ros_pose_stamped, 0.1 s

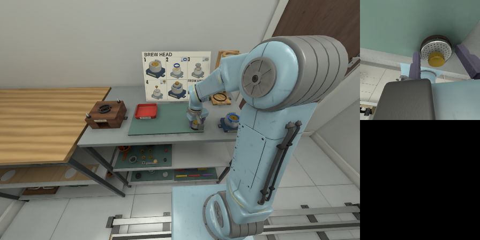R 429 104 34, -4 9 -99, 39 -92 -10, 65. Base. Camera 20 181 516, 68 -3 -73, -4 -100 0
pose: {position: {x: 0.4288, y: 0.1043, z: 0.0343}, orientation: {x: -0.978, y: -0.200, z: 0.012, w: 0.050}}
gripper: {position: 0.0646}
base: {forward: 0.0000, left: 0.0000, turn_left: 0.000}

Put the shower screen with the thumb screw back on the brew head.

pose: {position: {x: 0.4288, y: 0.1033, z: 0.0343}, orientation: {x: -0.978, y: -0.200, z: 0.012, w: 0.050}}
gripper: {position: 0.0516}
base: {forward: 0.0000, left: -0.0001, turn_left: 0.000}
